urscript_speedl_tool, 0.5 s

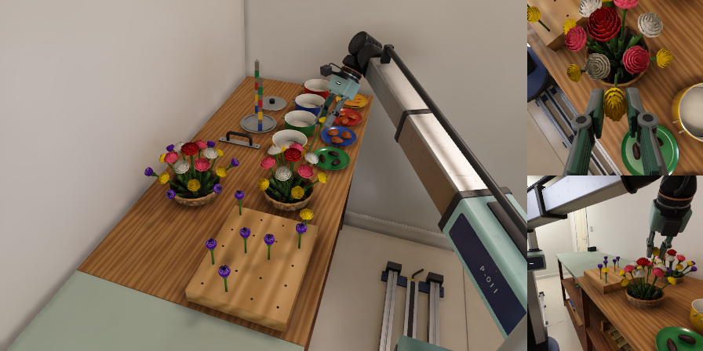R 181 590 969, -46 80 -39, -56 8 83, 22. Camera 773, 1 64 77, 100 -1 0

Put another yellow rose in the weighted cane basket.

speedl(in_tool([-0.050, 0.008, 0.080, 0.00, 0.05, 0.07]), a=5)
rq_move(200)
